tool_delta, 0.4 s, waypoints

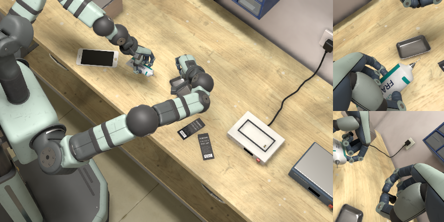R 101 1632 1006, -16 95 26, -20 -29 94, 0, tips 15 30 90, 19 45 92, 5 38 52, -8 36 47. L -22 1678 1029, 7 88 -47, -69 -30 -66, 19, tips 13 -16 92, 14 -58 91, 5 -38 53, -8 -36 46. Camera 1794, 3 89 46, 100 -3 0

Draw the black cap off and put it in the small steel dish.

R470496582522470476500t502509495i499491494m500500500r500500500 L463471544524484496485t500494497i502509497m500500500r500501500
